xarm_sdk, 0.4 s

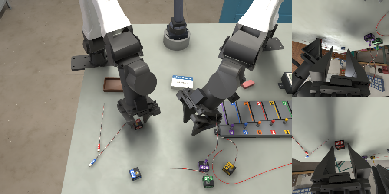R 356 -191 19, 45 11 -89, -28 96 -2, 42. L 423 -49 72, 18 -62 -76, 96 28 0, 42. Camera 786 -217 692, -61 8 -79, 13 99 -1
right.set_servo_cartesian([356.2, -190.8, 18.9, -178.9, 27.4, -163.3])
right.set_gripper_position(473)
left.set_servo_cartesian([423.2, -49.4, 72.2, -179.9, 40.3, 106.3])
left.set_gripper_position(474)

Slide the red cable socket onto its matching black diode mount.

right.set_servo_cartesian([350.4, -197.7, 41.5, -178.8, 26.9, -164.3])
left.set_servo_cartesian([418.2, -54.4, 73.5, -179.8, 39.9, 106.3])
left.set_gripper_position(473)
